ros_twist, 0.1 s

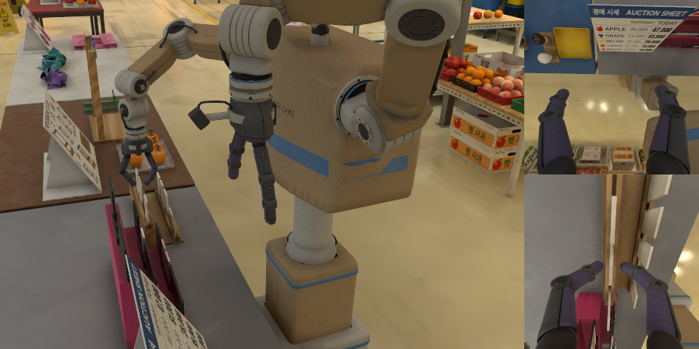R 338 -486 140, 1 0 -100, -100 6 -1, 25, tips 0 -21 146, 0 20 147. L 312 352 511, 0 0 -100, 0 -100 0, 126, tips 0 75 146, 0 -74 147. Base. Camera 579 1021 888, -35 -83 -44, -92 39 2

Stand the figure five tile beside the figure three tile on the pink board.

right_twist: {linear: {x: 0.000, y: 0.000, z: 0.000}, angular: {x: 0.00, y: 0.00, z: 0.00}}
right_gripper: {position: 0.018}
right_thumb: {thumb_x: 0.000, thumb_y: 0.051, thumb_z: 0.000}
right_index: {index_x: 0.000, index_y: -0.051, index_z: 0.001}
left_twist: {linear: {x: 0.000, y: 0.000, z: 0.000}, angular: {x: 0.00, y: 0.00, z: 0.00}}
left_gripper: {position: 0.126}
left_thumb: {thumb_x: 0.000, thumb_y: 0.000, thumb_z: 0.000}
left_index: {index_x: 0.000, index_y: 0.000, index_z: 0.000}
cmd_vel: {linear: {x: 0.000, y: 0.000}, angular: {z: 0.00}}
